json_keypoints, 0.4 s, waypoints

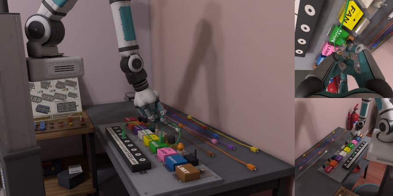R 386 -268 138, 35 -9 -93, 76 -55 34, 20, tips 0 12 131, 19 -7 147, -13 -18 87, -12 16 146, 13 8 112. Base. Camera -225 -1129 445, 54 82 -19, 83 -56 -4
{"arm": {"points": [343.7, -256.6, 249.7, 370.0, -256.7, 130.9, 401.0, -278.8, 144.7], "thumb": [0.0, 11.5, 130.7], "index": [19.3, -6.6, 146.7], "middle": [-13.2, -18.4, 86.5], "ring": [-12.3, 16.4, 146.3], "little": [13.3, 8.3, 112.3]}, "base": [0.0, 0.0, 0.000]}

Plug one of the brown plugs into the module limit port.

{"arm": {"points": [398.4, -266.1, 289.5, 407.6, -285.5, 169.5, 448.5, -291.9, 181.4], "thumb": [0.0, 17.9, 123.2], "index": [19.7, -7.2, 146.6], "middle": [-12.6, -16.7, 92.7], "ring": [-12.1, 16.4, 146.3], "little": [19.5, 6.4, 102.5]}, "base": [-0.4, 0.2, 0.000]}
